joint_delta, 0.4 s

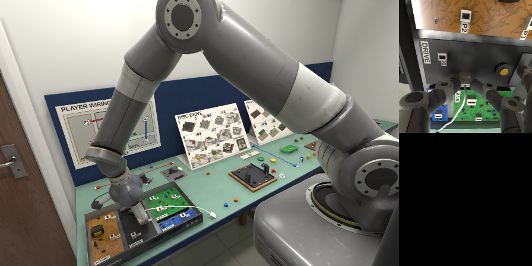R joints -49 45 -5 98 -25 51 36, 488 343 878, 8 -21 -98, 99 8 6, 14, tips 0 -20 175, 30 95 176, 0 17 178, -30 99 175. Torso joints 801. Base. Camera -79 402 1380, 82 -44 -37, -49 -87 -5

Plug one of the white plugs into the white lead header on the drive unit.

R500501500500500499500512t500492500i500514493m500506500r500513492 B500500500
